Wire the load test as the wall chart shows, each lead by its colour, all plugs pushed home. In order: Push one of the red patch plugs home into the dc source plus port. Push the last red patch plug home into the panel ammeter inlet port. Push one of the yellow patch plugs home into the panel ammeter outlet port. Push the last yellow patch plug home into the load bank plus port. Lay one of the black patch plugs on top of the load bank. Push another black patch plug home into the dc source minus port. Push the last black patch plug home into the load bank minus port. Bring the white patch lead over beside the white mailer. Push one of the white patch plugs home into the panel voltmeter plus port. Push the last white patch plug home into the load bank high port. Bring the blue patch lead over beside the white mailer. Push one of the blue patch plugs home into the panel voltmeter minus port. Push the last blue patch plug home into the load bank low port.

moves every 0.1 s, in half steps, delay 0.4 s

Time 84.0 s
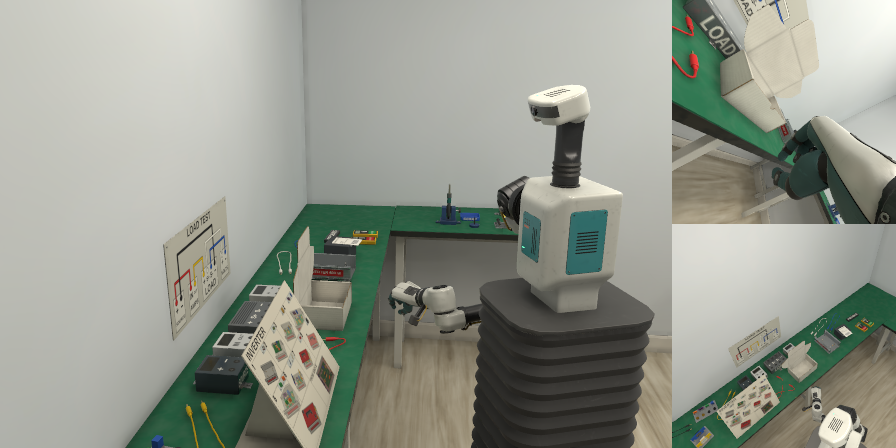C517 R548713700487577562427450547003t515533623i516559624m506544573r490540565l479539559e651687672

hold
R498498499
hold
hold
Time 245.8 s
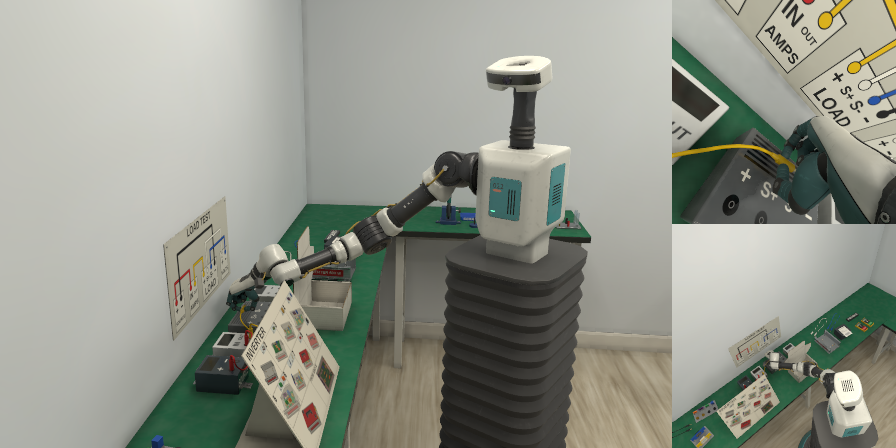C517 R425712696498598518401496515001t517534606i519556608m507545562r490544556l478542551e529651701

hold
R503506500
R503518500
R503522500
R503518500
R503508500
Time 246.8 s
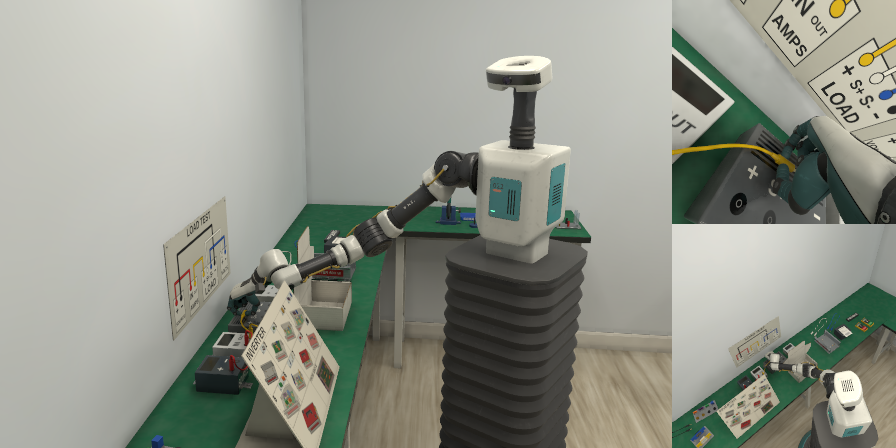C517 R425716696498598518401496515001t517534606i519556608m507545562r490544556l478542551e529652699

hold
hold
R503494500
hold
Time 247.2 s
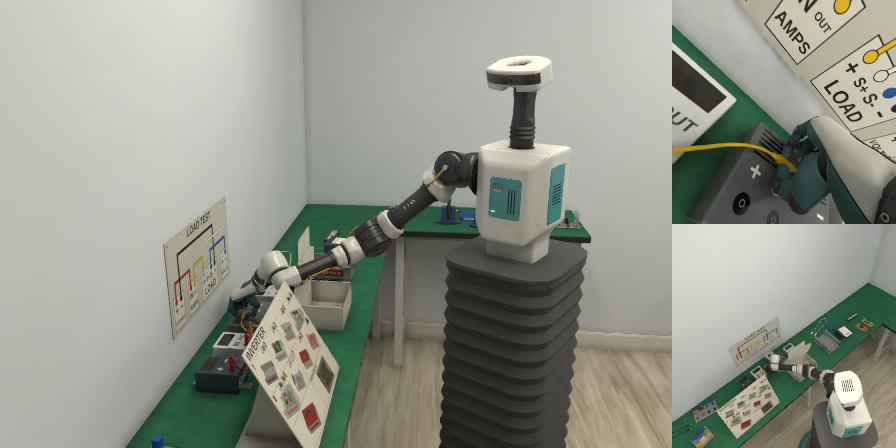C517 R426717696498598518401496515001t517534606i520556608m507545562r490544556l478542551e529653698

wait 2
Rt501503499i500496498
Rt500501500i500499500
Rt500498500i500502500
Rt500496500i500504500
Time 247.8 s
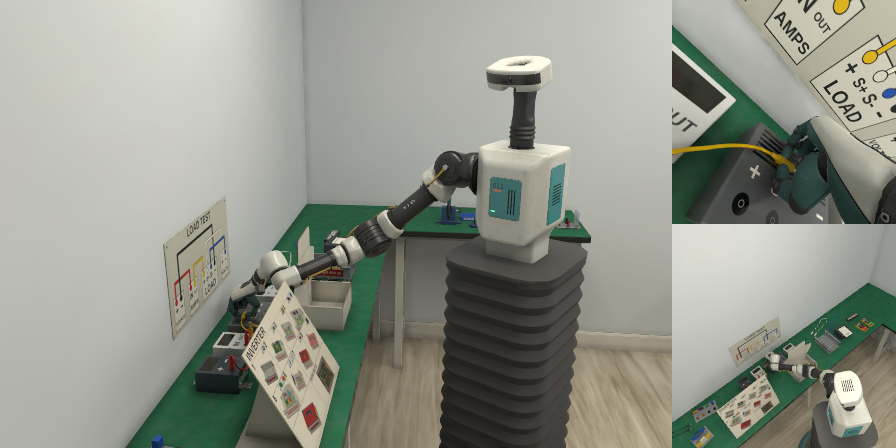C517 R426717696498598518401496515001t517534606i520556608m507545562r490544556l478542551e529653698

Rt500492500i499510499m500499503r500499502l500499501
Rm500499506r500498505l501497503
Rt501498500i499505500m500500507r500499504l500499504
Rt500502499i499501500m500500506r500497504l500499503
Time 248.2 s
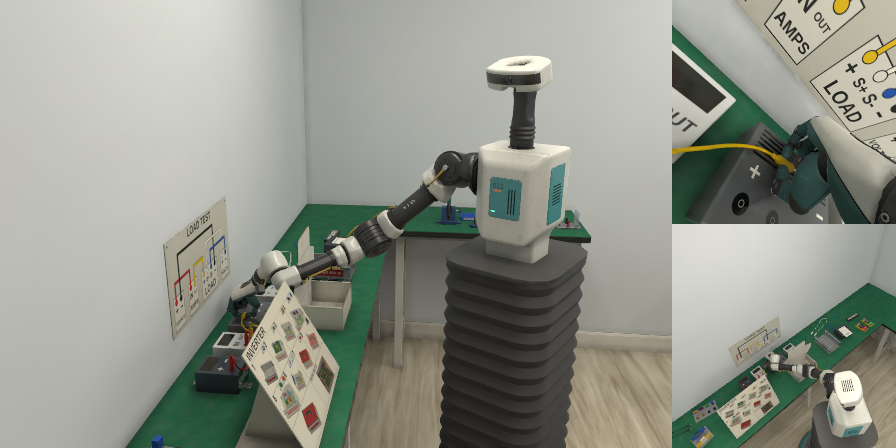C517 R426717696498598518401496515003t517533607i519557608m507545562r490544556l478542551e529653698

Rm500500506r500497504l500499505
Rt500501500r500498504
Rr500500502l501500504
Rr500501502
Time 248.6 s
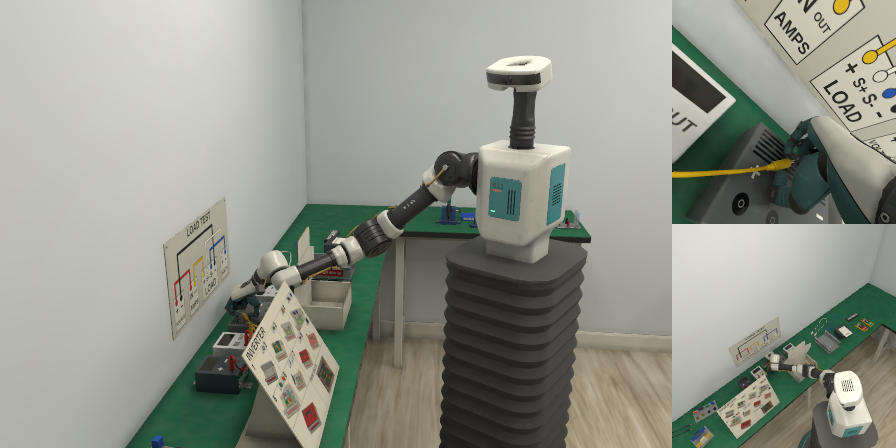C517 R426717696498598518401496515014t517526607i518566608m507544568r490542560l478540554e529653698

Rm500500501
R503494500
R503478502r500500501
R505456504
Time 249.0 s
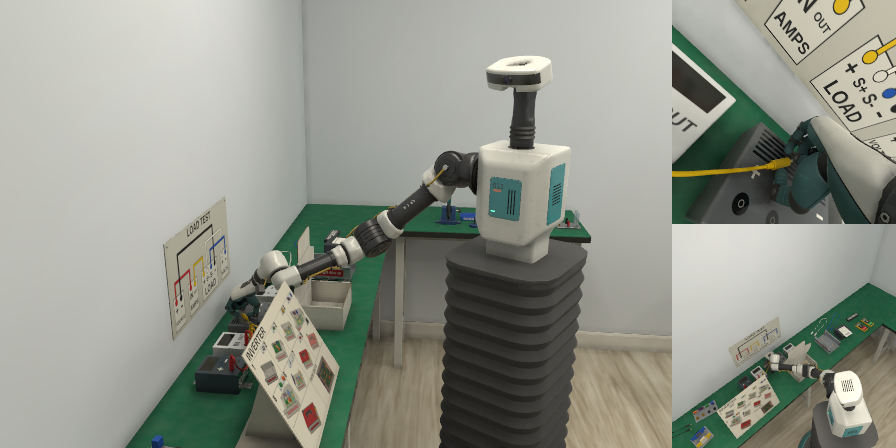C517 R426717696498598518401496515012t517528607i518566608m507544573r490539564l479539559e529653698

R509444515
R510442526
R512452534
R510464536
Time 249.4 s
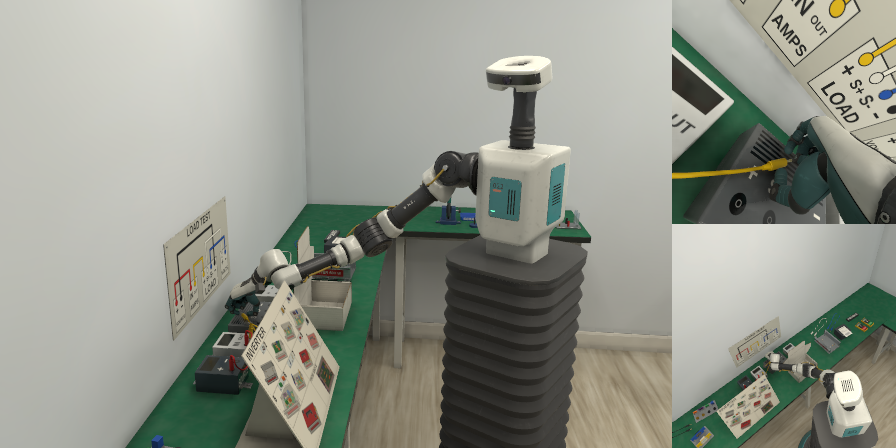C517 R425715696498598518401495515011t517528607i518566608m507544574r490540566l479539560e529652699

R509480525
hold
hold
hold
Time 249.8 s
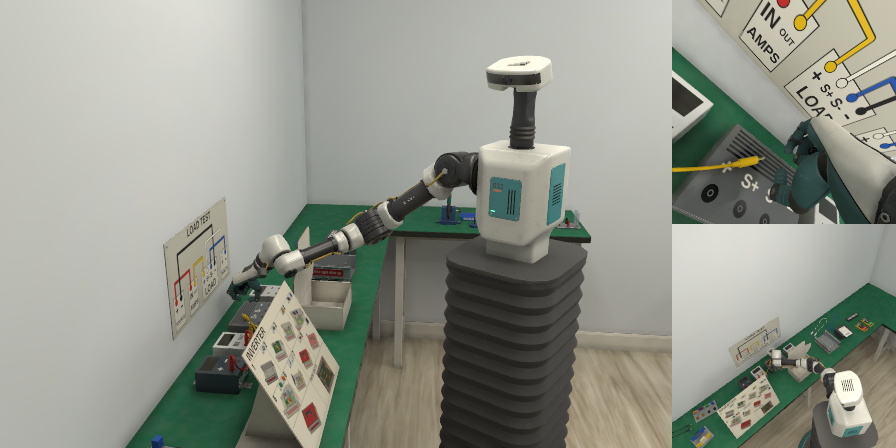C517 R427705702498598518401495515011t517528607i518566608m507544574r490540566l479539560e530647711

hold
hold
hold
hold
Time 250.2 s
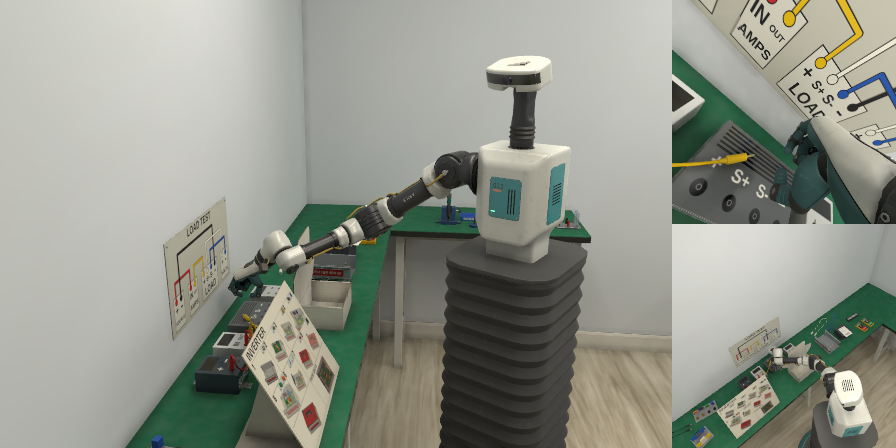C517 R428704704498598518401495515011t517528607i518566608m507544574r490540566l479539560e530645716

R503496500
hold
hold
Rt500500501i499501502
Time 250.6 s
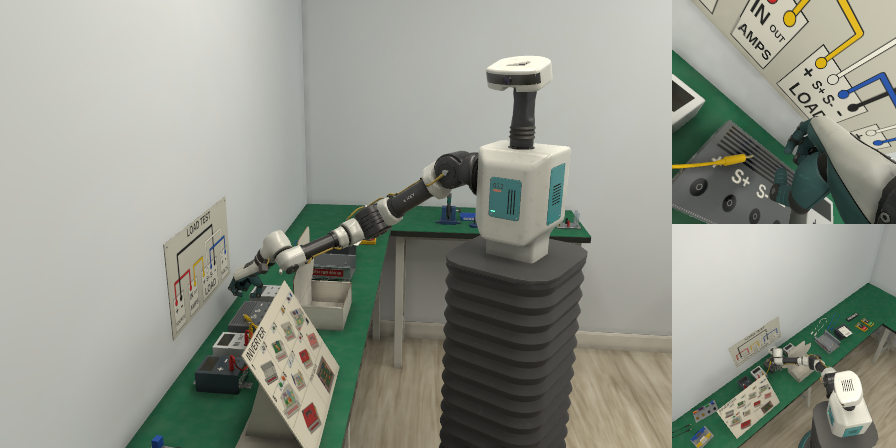C517 R428704704498598518401496515011t517528607i518566608m507544574r490540566l479539560e530645716

Rt501494509i498509511
Rt501479517i497524517
Rt501469515i499532513
Rt498468507i500525505
Ri501515498
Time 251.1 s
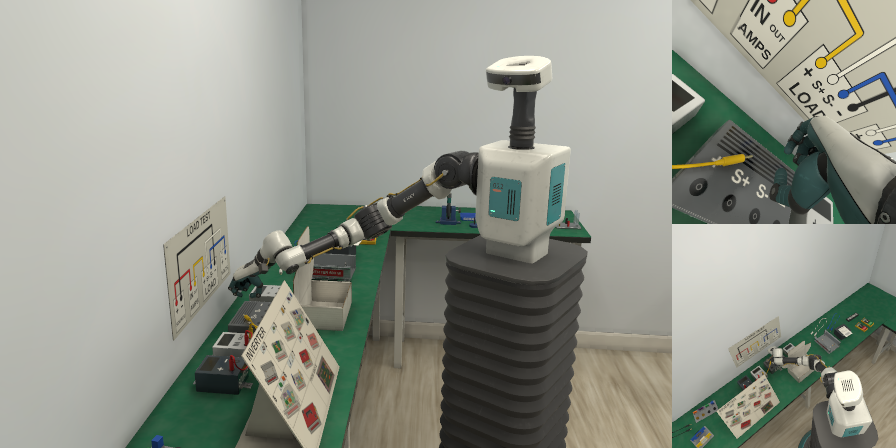C517 R428704704498598518401496515012t517528607i517566608m507544574r490540566l479539560e530645716

Rt497490498
hold
hold
hold
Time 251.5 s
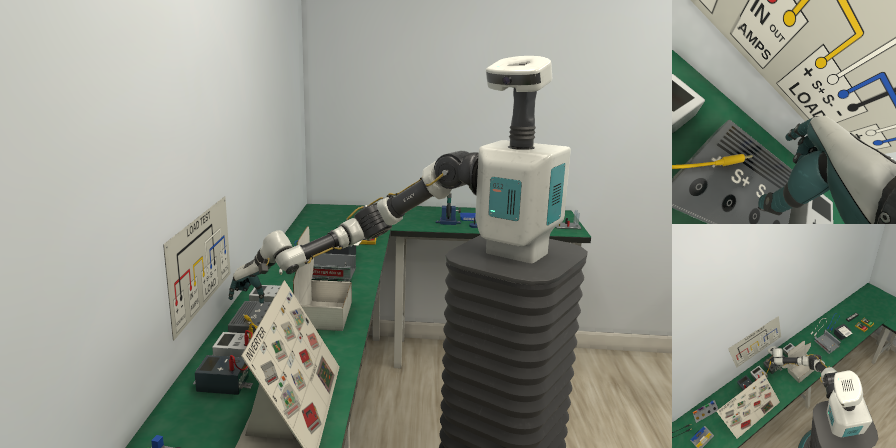C517 R428704704498598518401496515064t517494624i515602625m507544574r490540566l479539560e530645716

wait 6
R510470480507496498500t500518501i500489500
R519442459511494496500
R528416441515490494500t500515501i500490500
R538404434519486492500t500514500i500490499
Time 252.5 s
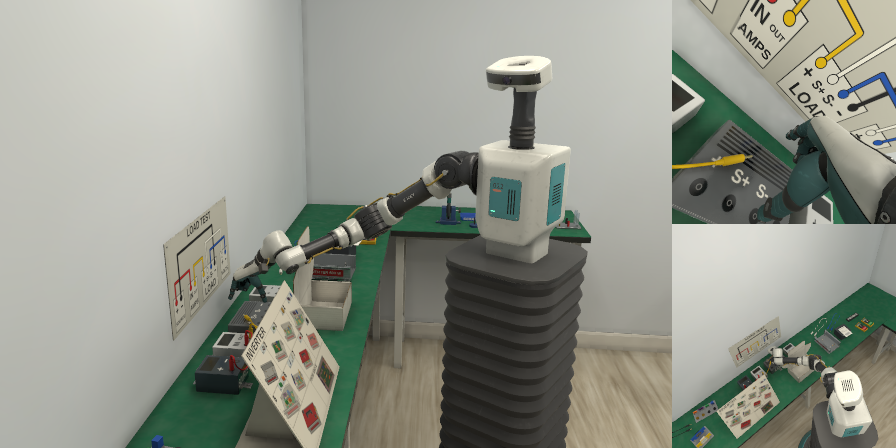C517 R428704704498598518401496515070t515488623i515601625m507544574r490540566l479539560e530645716

R550402432522482491500t500515500i500488500
R562404432525478494500t500514500i500488500
R580420433530472498500t500510500i500488500
R593436435534466501500t500508500i500488500
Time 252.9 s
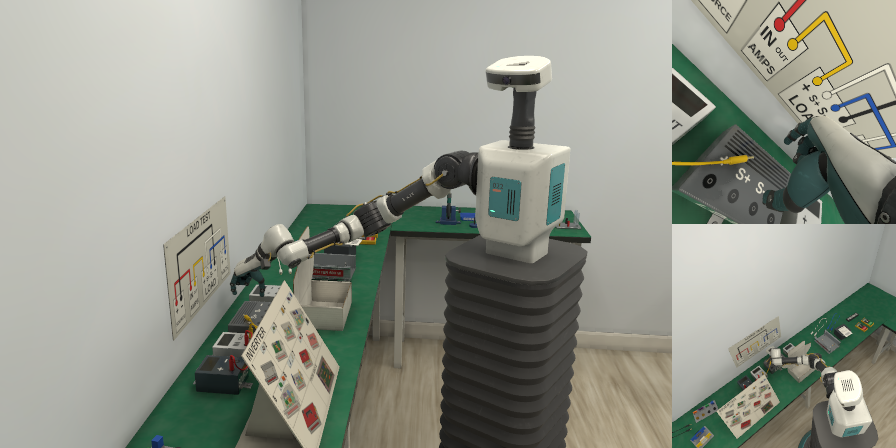C517 R431694697500597524401497511047t515505624i515590625m507544574r490540566l479539560e529642718

R604454444536462502500t500508500i500488500
R605466452535460504500t500501500i500497500
R594476464529464505500t501511497i501488497m500500498r500501498l500500498
R574482473520472503500t500502499i500497499m499500500r500501500l500499500
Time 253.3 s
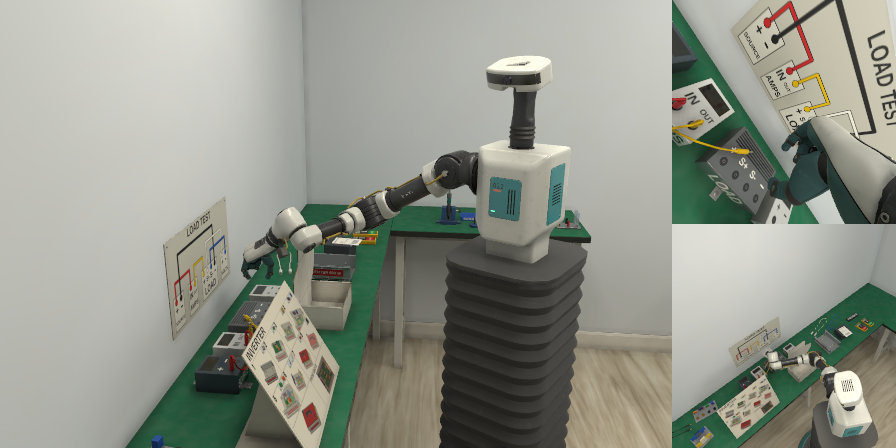C517 R440678686499593538400500498026t515520624i515578625m507544574r490540566l479539560e529639720

R541490486512484501500t501511497i502488497m500500498r500500499l500500499
R515496494t499498502i499503502m500500501r500500501l500500501
Rt500504499i500497499m500499500r499500500l500500499
Rt499496502i498506502m500500502r500500501l500500501
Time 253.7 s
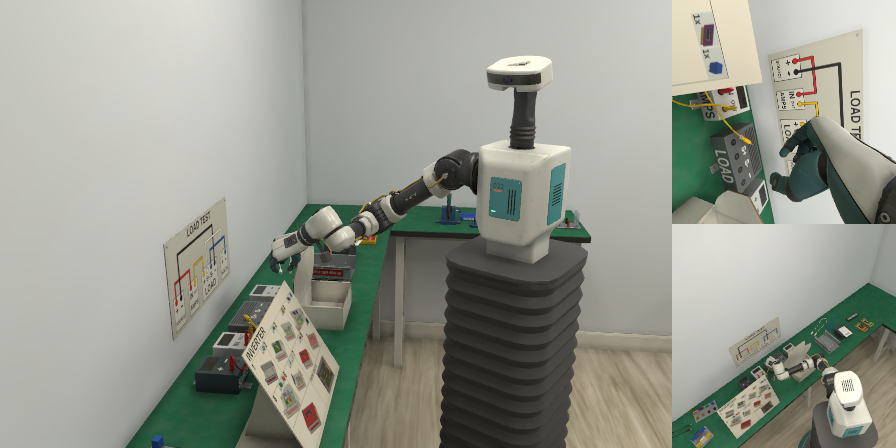C517 R462668675481579558405500469011t515528624i516565625m507544574r490540565l479540559e535644722

R501498496m500500501
Ri499504501
hold
B501497501
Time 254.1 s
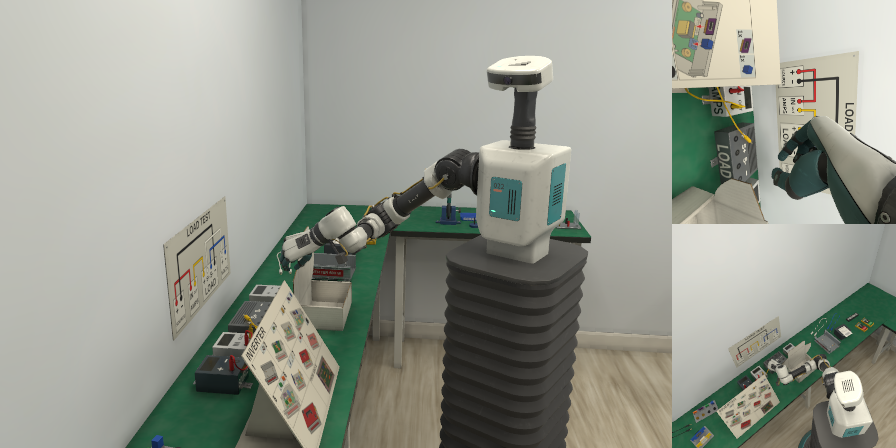C517 R467667674476576560407501462004t515533623i516560625m507544573r490540565l479539559e537646723

B502489504
B505477507
B507466510
B509458513
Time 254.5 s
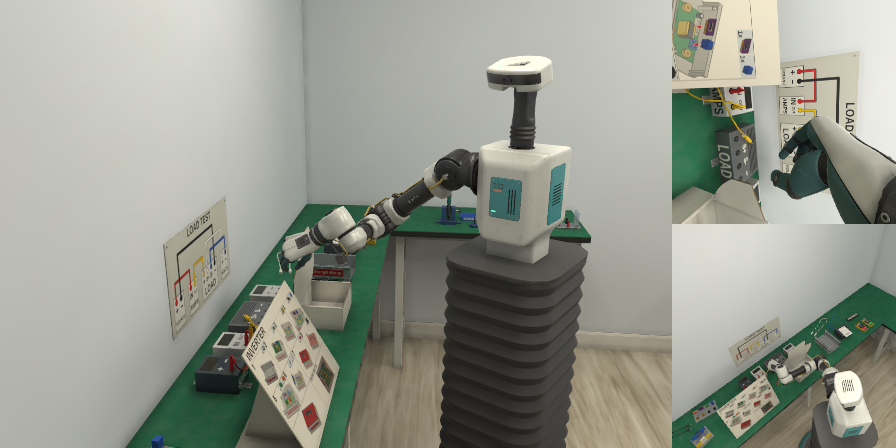C517 R467667674477576560407501463008t515530624i515563625m507544574r490540566l478539560e537646723

B510455514
B510457514
B508463512
B506472509
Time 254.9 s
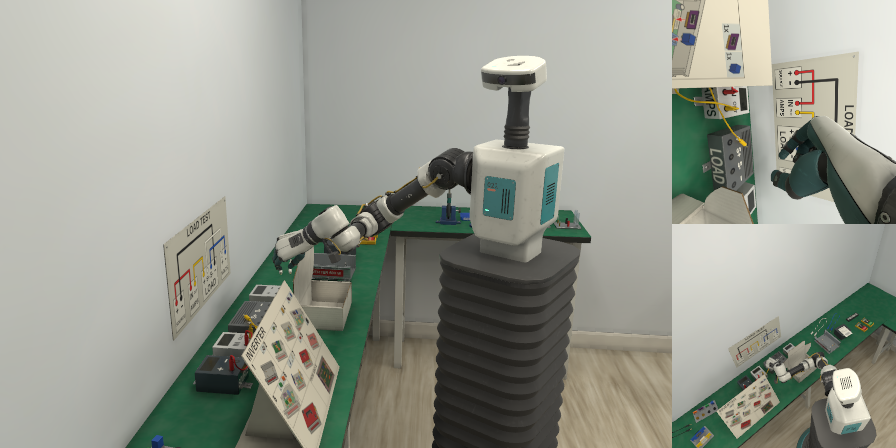C517 R460666675475576560408501461008t515530625i515563625m507544574r490540566l478539560e528646726

B504484505
hold
hold
hold
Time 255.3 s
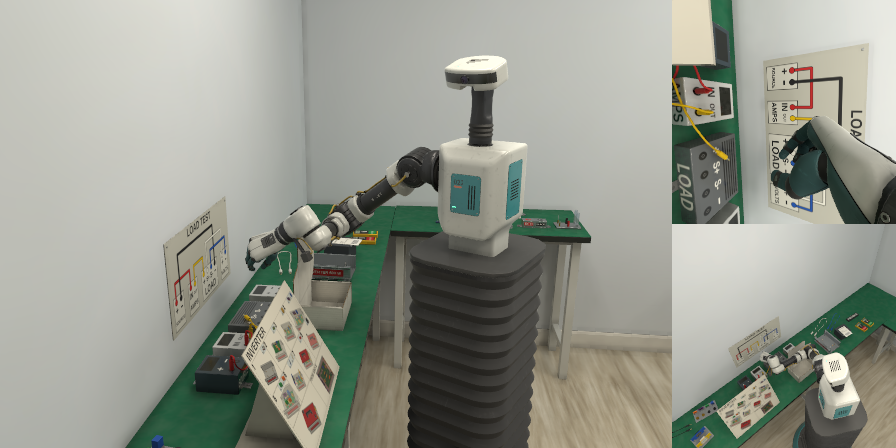C517 R440668678473576559410501457008t515530625i515563625m507544574r490540566l478539560e508646730

hold
hold
hold
hold
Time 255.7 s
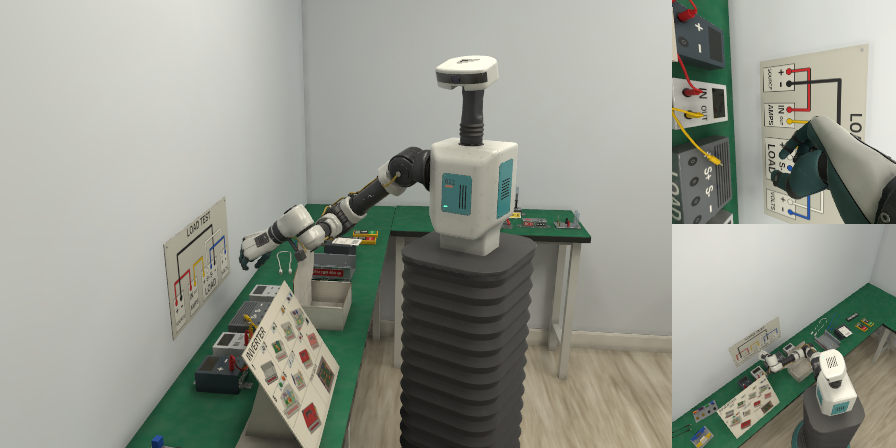C517 R437667678472576559410501456008t515530625i515563625m507544574r490540566l478539560e504647731

hold
hold
R512510497509490505500
R518528499518478509500
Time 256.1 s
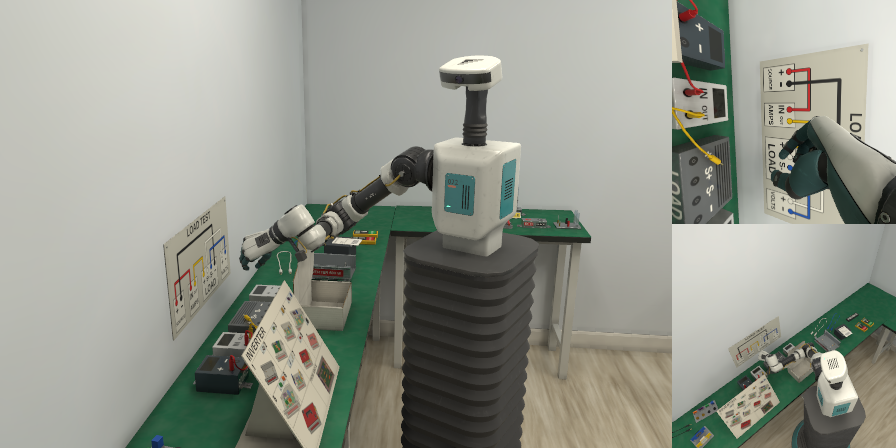C517 R437667678472576559410501456008t515530625i515563625m507544574r490540566l478539560e504646731

R517548508527468514500
R508562516531466519500
R494582528531472522500
R479596534527484521500
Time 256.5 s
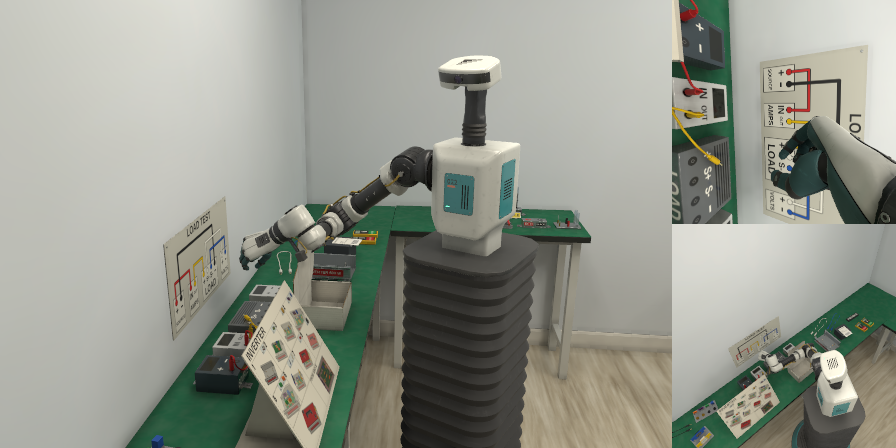C517 R438667678470575559411501454008t515530625i515563625m507544574r490540566l478539560e505648731

R470600535517500518500
R468594528502516514500
R473578519495522509500
R477558513491520505500
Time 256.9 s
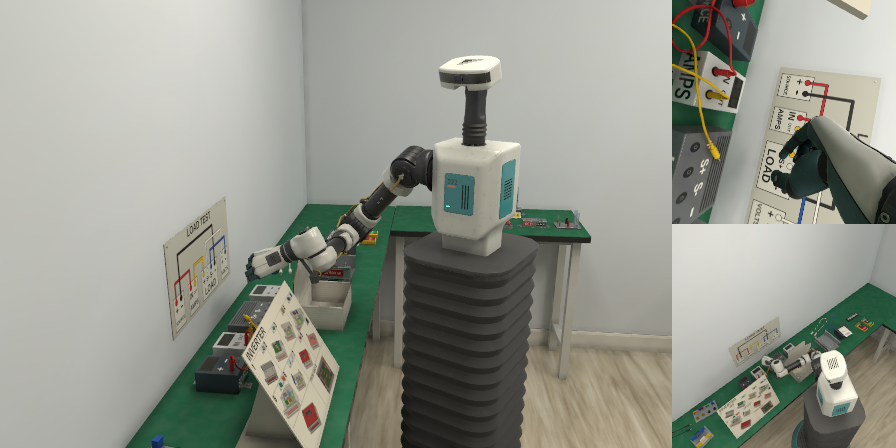C517 R438680681449557564422502437008t515530625i515563625m507544575r490540566l478539560e519656735

R490530507493512502500
hold
hold
hold
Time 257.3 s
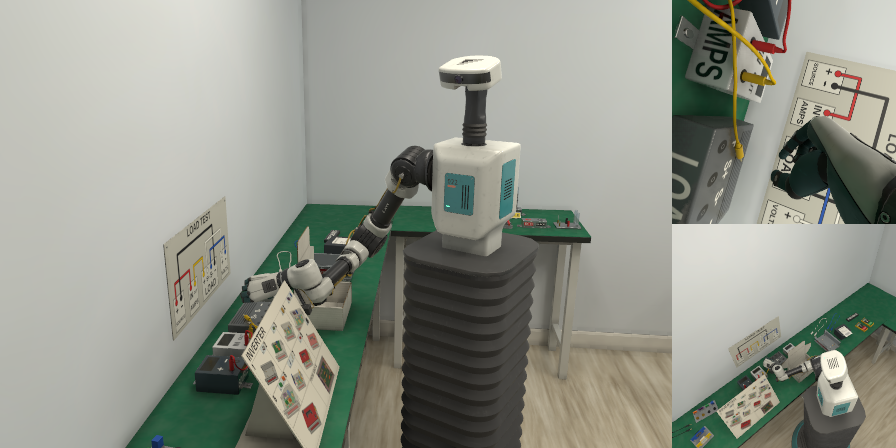C517 R432699688449548571418498443008t515530625i515563625m507544575r490540566l478539560e527665728

hold
hold
R498498499
R497498498
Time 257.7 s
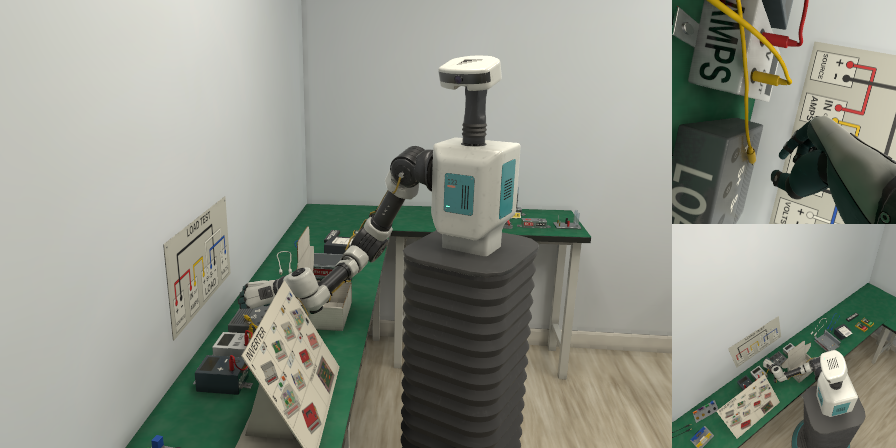C517 R431703689452550572415496447008t515530625i515563625m507544575r490540566l478539560e528666725

hold
hold
hold
R502512497
R502528497
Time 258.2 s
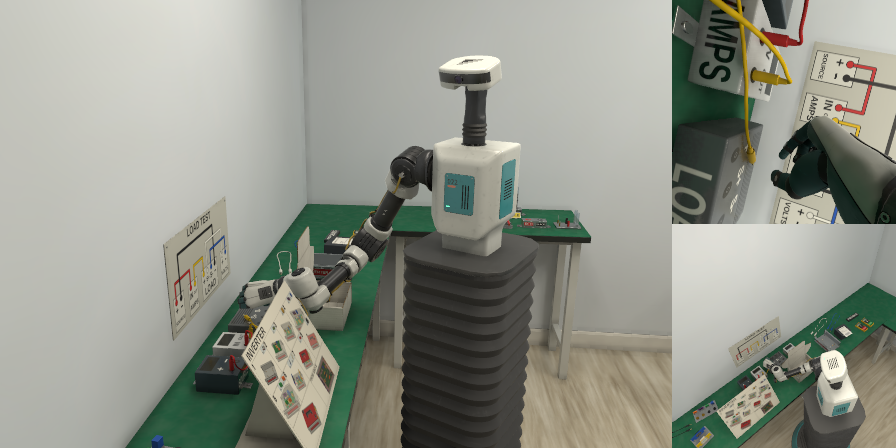C517 R430703689452550572415496447008t515530625i515563625m507544575r490540566l478539560e527666725

R500536497500502500500
R500532497
R502526497
R502522497
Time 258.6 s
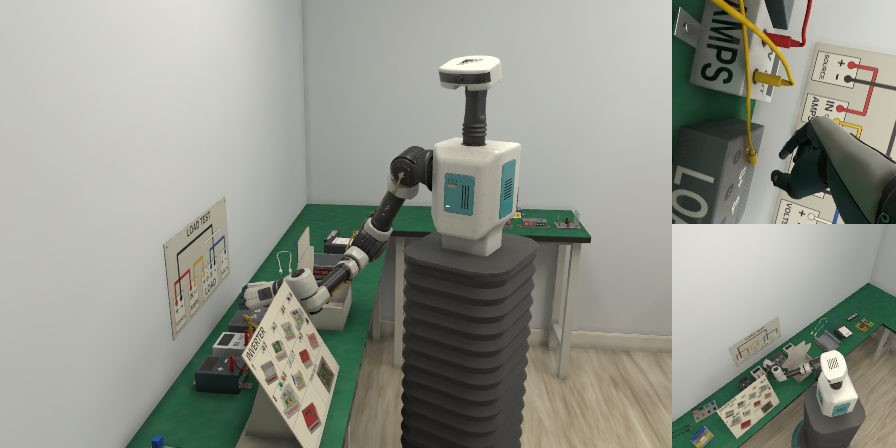C517 R430705689452550572415496447008t515530625i515563625m507544575r490540566l478539560e528666724

R501518498
R500512500
R501504498
hold
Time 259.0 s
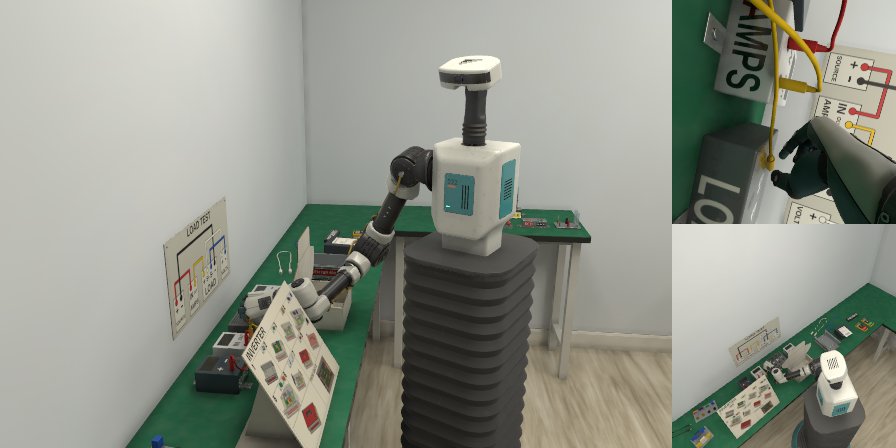C517 R430711689453550573415496448008t515530625i515563625m507544575r490540566l478539560e529669720

R501498498
Rt501500500
hold
hold
R501500498t502499500
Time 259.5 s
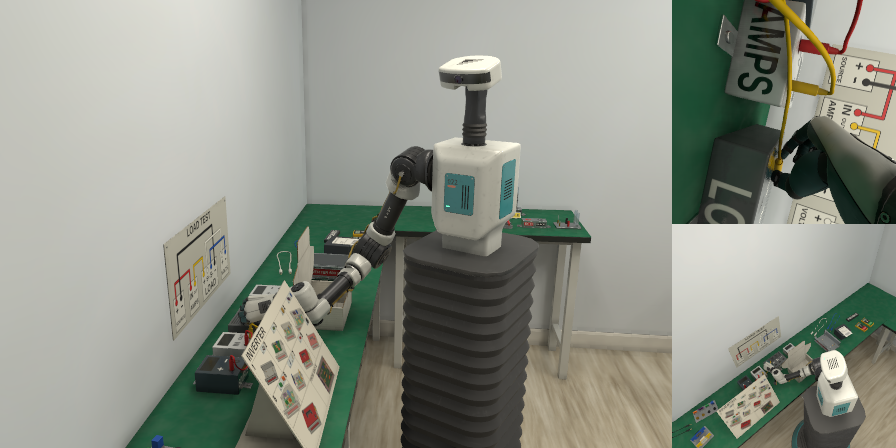C517 R430714689453550573415496448008t514530624i515563625m507544575r490540566l478539560e530669719

R501502498
hold
R501502498t502505500i501496500
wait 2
R502504501t502506500i501495500
Ri501494500
Rt502506500i501494500
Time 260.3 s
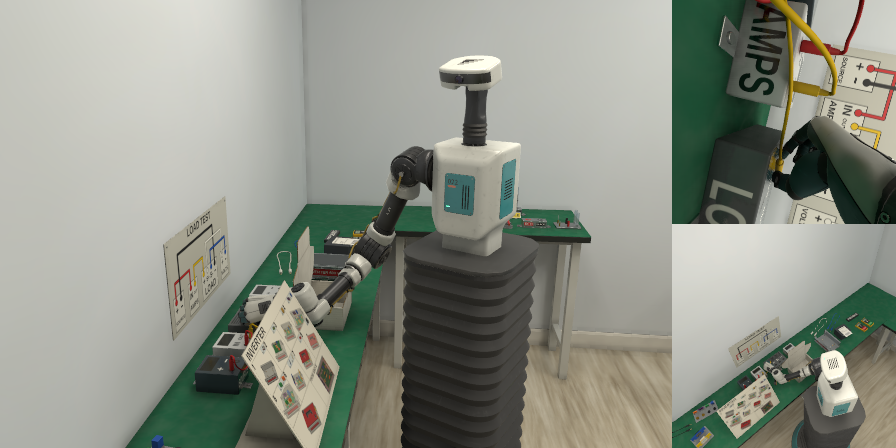C517 R430715689453550573415496448008t513530624i515562625m507544574r490540566l478539560e530670719

R502504501t502501499i501492499
Rt502505498i501493497m500500499l500500499
Rt502509497i502490496m500500497r500500497l501500497
hold
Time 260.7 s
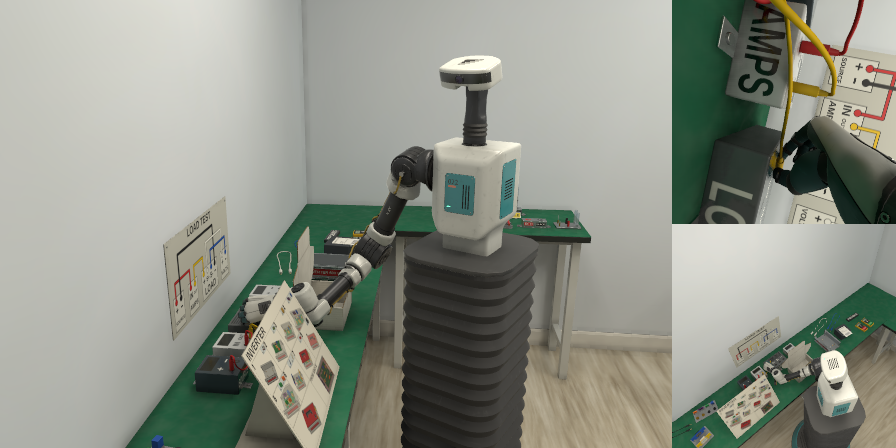C517 R430714689452550572415495448002t513535625i515561626m507544574r490540566l478539560e530670719

Rt502508498m500500497r500500497l501500497
Rt502507498m500500497r500500497l500500498
Rm500500497l500500498
Rm500500497r500500497l500500498
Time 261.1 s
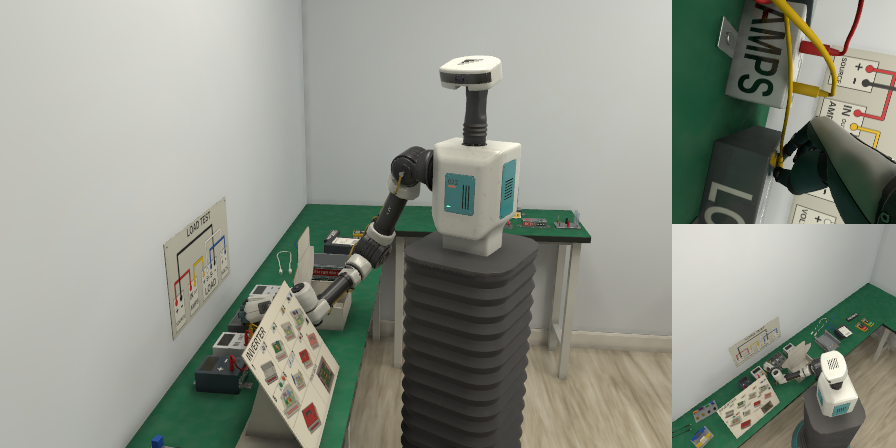C517 R430714689452550572415495448000t514536624i516559626m507544573r490540565l479539559e530670718

hold
Rm500500497r500501498l500501498
hold
R501496498500500500500t502508497i502488496m500500497r499501499
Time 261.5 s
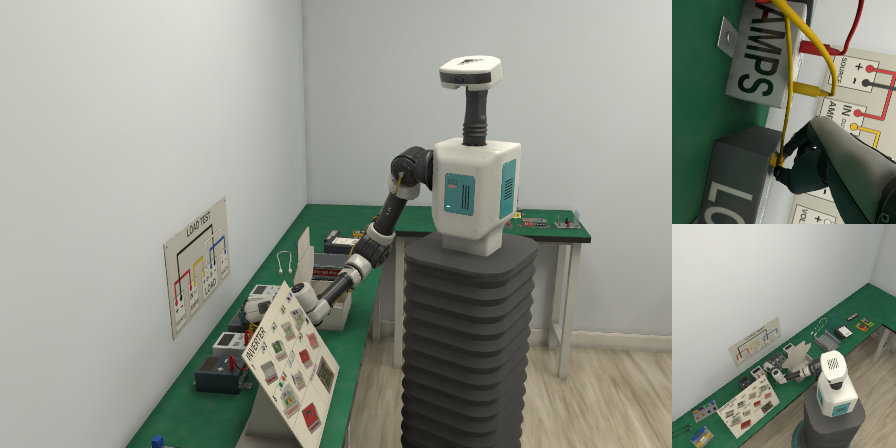C517 R430714689452550572415495448000t514537624i516560626m507544569r491540561l479539555e530670718

R503494500t502514496i503482494r499501499l500501499
R504492501501500498500t502516494i503480493m500501498r499501498
R503486500t501513496i502487496r500501498l500501499
R501480498t501509497i501492497m500501499r500501498l500501499
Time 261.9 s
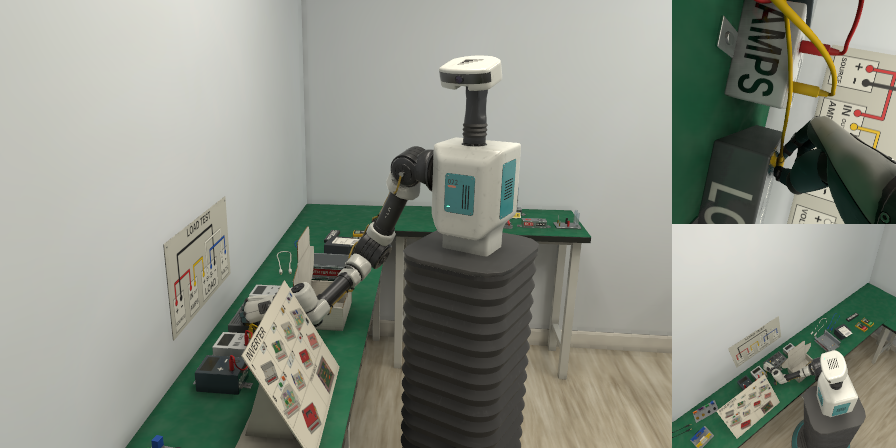C517 R430714689452550572415495448000t514537624i516560626m507544566r491541559l479540553e530670719

R501484498
hold
hold
R501470498
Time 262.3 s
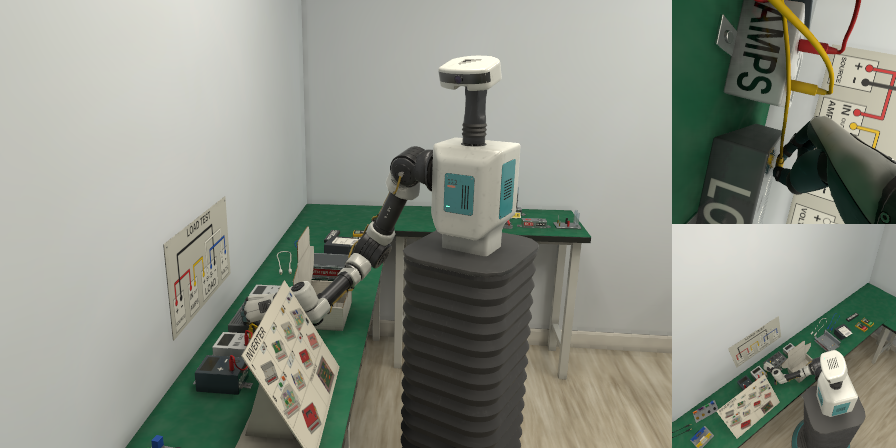C517 R430713689453550573415496448000t514536624i516558626m507545564r490542557l478541552e530669719

R502442497
R516418492503488492500
R531412486506476482500
R541422473506472466500
